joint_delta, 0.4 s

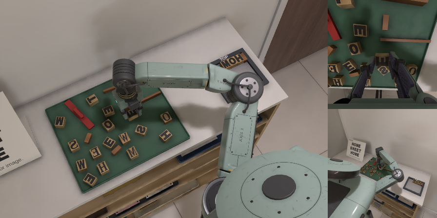R joints 56 109 -76 106 -68 97 62, 678 14 75, 0 0 -100, -12 -99 0, 35. Torso joints 568. Base. Camera 147 267 1226, 36 -27 -89, -61 -79 -1

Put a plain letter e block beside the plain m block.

R620468531482479548124465 B500500500
